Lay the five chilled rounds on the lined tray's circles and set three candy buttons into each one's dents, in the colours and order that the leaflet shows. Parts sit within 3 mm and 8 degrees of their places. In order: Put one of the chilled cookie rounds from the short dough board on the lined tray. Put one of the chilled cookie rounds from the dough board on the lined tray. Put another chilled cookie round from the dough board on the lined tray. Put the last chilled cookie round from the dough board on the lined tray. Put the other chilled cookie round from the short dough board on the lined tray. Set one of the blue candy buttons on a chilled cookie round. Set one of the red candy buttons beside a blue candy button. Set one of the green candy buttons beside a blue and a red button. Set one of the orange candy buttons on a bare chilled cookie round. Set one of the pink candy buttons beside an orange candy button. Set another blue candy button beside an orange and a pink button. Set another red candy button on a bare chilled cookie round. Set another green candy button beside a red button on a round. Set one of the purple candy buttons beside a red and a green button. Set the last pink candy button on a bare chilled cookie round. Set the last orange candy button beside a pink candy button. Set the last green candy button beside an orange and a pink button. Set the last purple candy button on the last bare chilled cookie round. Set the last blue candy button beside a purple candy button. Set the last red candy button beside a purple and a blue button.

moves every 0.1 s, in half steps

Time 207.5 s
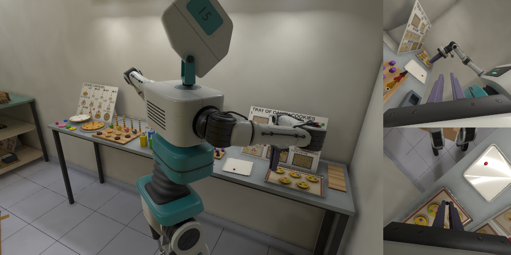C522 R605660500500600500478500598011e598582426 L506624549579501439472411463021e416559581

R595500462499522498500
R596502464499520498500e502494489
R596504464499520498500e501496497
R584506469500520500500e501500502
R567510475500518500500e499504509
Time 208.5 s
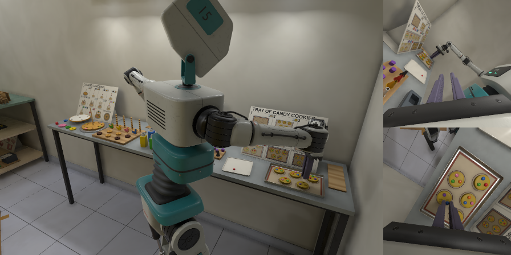C522 R637663487500600500506500600011e598582425 L506624549579501439472411463021e416559581

hold
hold
hold
hold
R500514500
R500526500
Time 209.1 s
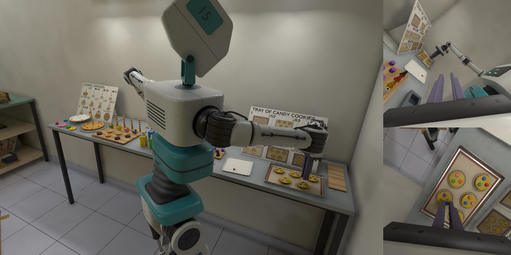C522 R637665487500600500506500600011e598583425 L506624549579501439472411463021e416559581

R501528502
R501522502
R500516500
R500510500500500500507
R500506500
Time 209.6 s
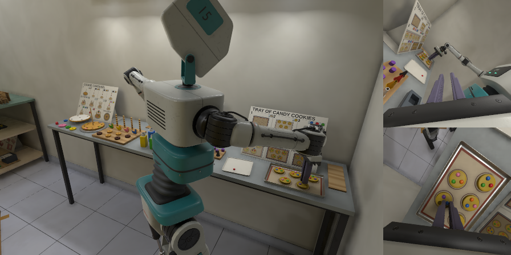C522 R637669487500600500506500600011e598585426 L506624549579501439472411463021e416559581

hold
hold
hold
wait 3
R500492500
R498482501
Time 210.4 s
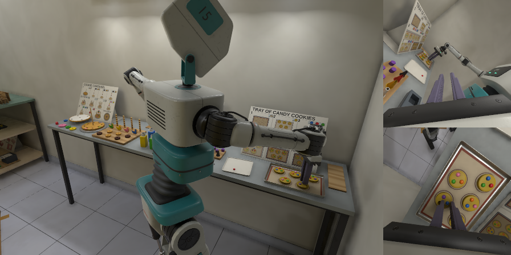C522 R637669487500600500506500600018e598585426 L506624549579501439472411463021e416559581

R485472506500506500500
R468466512500512500500
R444470523500516500500
R426476530500518500500e503488497
R411484537500520500500e501490504
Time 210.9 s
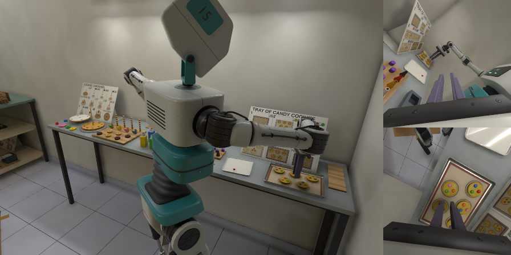C522 R626661492500600500517500599018e599582423 L506624549579501439472411463021e416559581

R402490541501520502500e500494511
R398496540501520502500e498498518
R400498542501520502500
R398500542501520502500
R398502540500520500500
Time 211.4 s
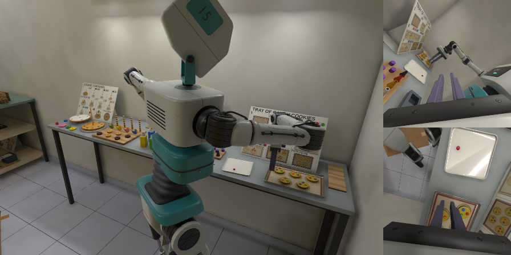C522 R598660503500600500535500594018e598582429 L506624549579501439472411463021e416559581

R398500540500520500500
R398502542501520502500
R400504542501520502500e481506558
R402510541501520502500
R411518535500520500500
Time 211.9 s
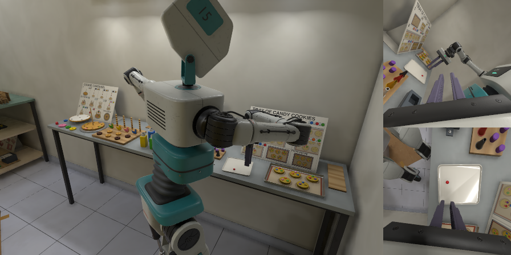C522 R573661513500600500551500586018e593585444 L506624549579501439472411463021e416559581

R425524528500520500500
R450524521501514502500
R473520512501508502500
R489512504
hold
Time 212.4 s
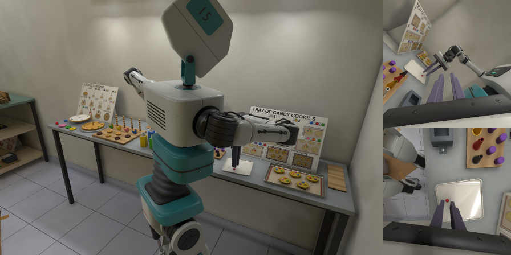C522 R558666519500600499562501579018e588589452 L506624549579501439472411463021e416559581

R500500500
hold
hold
R500512500
R498522501
R498524501
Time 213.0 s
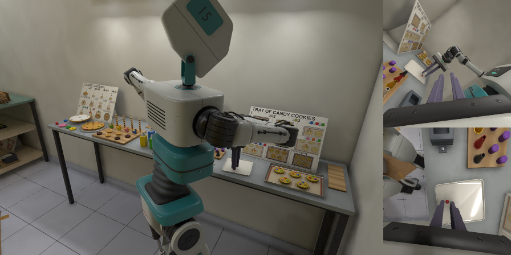C522 R558670519500600500562501579018e588591452 L506624549579501439472411463021e416559581

R498518501
R500512500
R500508500
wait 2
R500500500500500500491
hold
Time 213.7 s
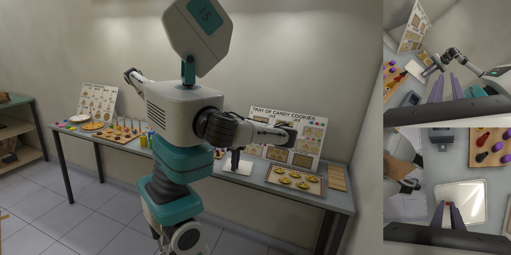C522 R558672519500600500562500579018e587592452 L506624549579501439472411463021e416559581

hold
hold
hold
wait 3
R500490500
R502480499
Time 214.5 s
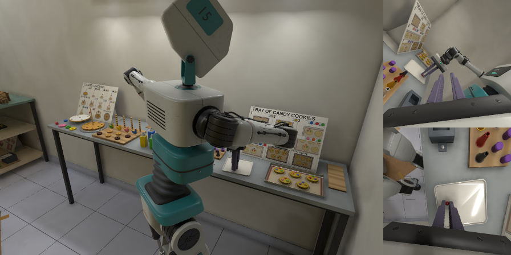C522 R558671519500600500562500579011e587592452 L506624549579501439472411463021e416559581

R515466494500502500500
R529458487500506500500e518470480
R548460475500508500500
R565468467500506500500
R577480461500506500500
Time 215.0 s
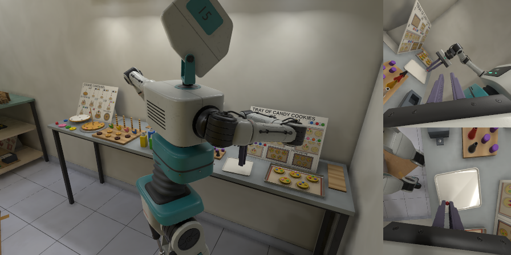C522 R566662516500600500565500576011e593586444 L506624549579501439472411463021e416559581

R587488459500508500500
R589494458500508500500
R588498456498508501500e516490445
R588502454498508501500e513490448
R588502456499508498500e510492452
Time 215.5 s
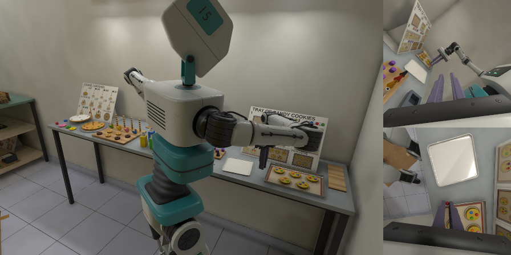C522 R592660503499600500571500571011e598583429 L506624549579501439472411463021e416559581

R588500456499508498500e507492457
R588498456499508498500e506492464
R591500458500508500500e503494469
R591500458500506500500
R588502456500506500500
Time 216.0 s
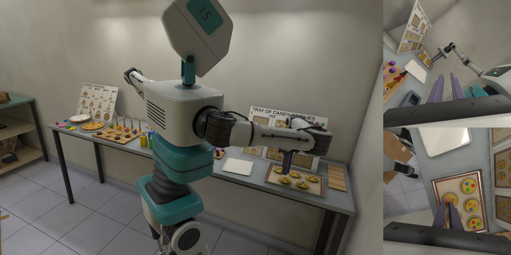C522 R614660492499600500575500566011e599582419 L506624549579501439472411463021e416558581

R585504458499508498500
R578508462499508498500
R565510467499508498500
R543510478499506498500
R524508489
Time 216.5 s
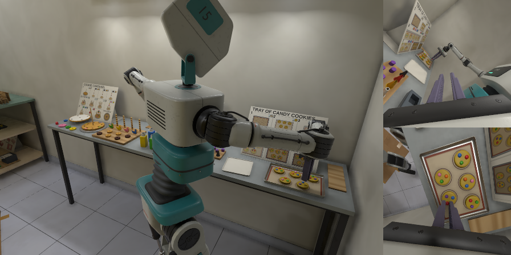C522 R635662481500600500580500560011e599583417 L506624549579501439472411463021e416559581

R511504496
hold
hold
hold
hold
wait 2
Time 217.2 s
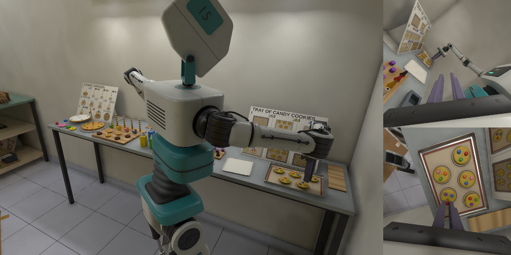C522 R637663481500600500580500560011e599583417 L506624549579501439472411463021e416559581

R501514502
R501526502
R500528500
R500522500
R500518500
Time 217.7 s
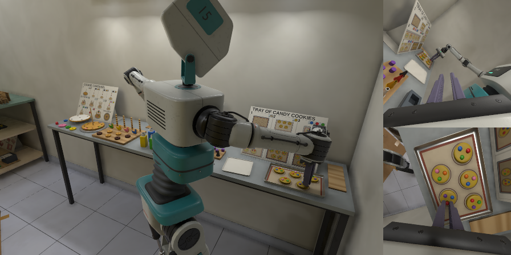C522 R637668481500600500580500560011e598586419 L506624549579501439472411463021e416559581

R500512500500502500507
hold
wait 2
R500500500
hold
hold
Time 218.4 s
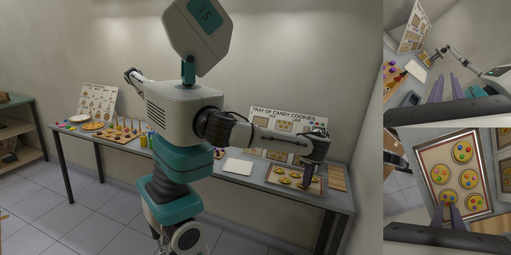C522 R637670481500600500580500560018e598587419 L506624549579501439472411463021e416559581

R500492500e502492499
R497480499500500500532e504484494
R491464493e506476481
R479452484
R466444477
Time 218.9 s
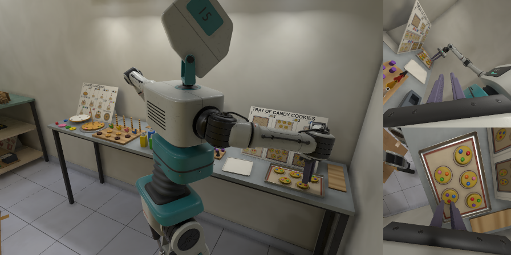C522 R635662479501600500580500560018e599582415 L506624549579501439472411463021e416559581

R454444468
R449450468
R455454470
R466444478
R481432488
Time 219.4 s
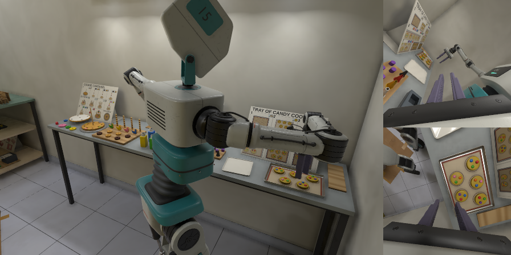C522 R624650472501600500580499560050e598576401 L506624549579501439472411463021e416559581

R492454495
R497484497
hold
hold
hold
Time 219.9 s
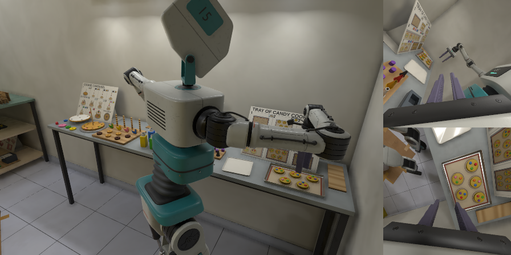C522 R622641471500600500580500560050e598574400 L506624549579501439472411463021e416559581

hold
hold
hold
hold
hold
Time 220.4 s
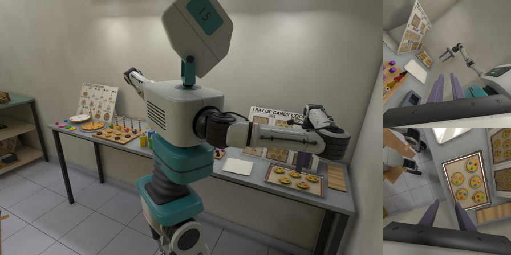C522 R622641471500600500580500560050e598574400 L506624549579501439472411463021e416559581

hold
hold
hold
hold
hold
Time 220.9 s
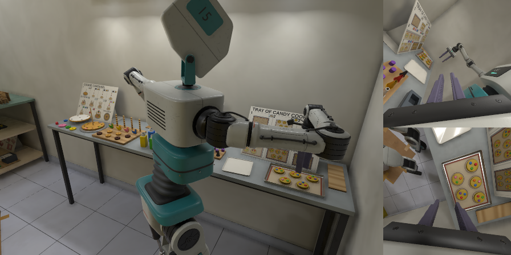C522 R622642471500600500580500560050e598574400 L506624549579501439472411463021e416559581

done
